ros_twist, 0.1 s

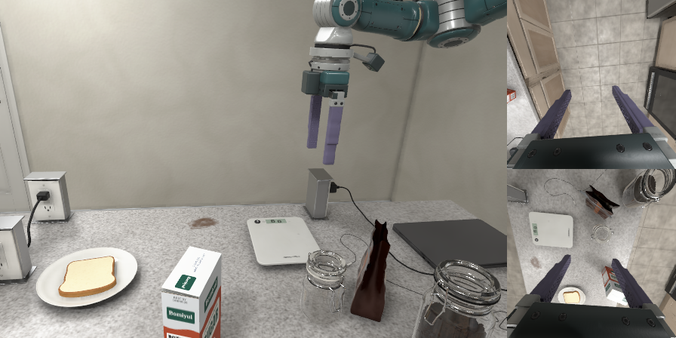R 285 -390 335, 0 0 -100, 0 100 0, 80. L 397 295 340, 0 0 -100, 0 100 0, 80. Camera 501 172 516, -16 -92 -36, -99 15 4

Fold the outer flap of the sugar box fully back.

right_twist: {linear: {x: -0.001, y: 0.000, z: -0.084}, angular: {x: 0.00, y: 0.00, z: 0.00}}
right_gripper: {position: 0.080}
left_twist: {linear: {x: 0.000, y: 0.001, z: -0.086}, angular: {x: 0.00, y: 0.00, z: 0.00}}
left_gripper: {position: 0.080}
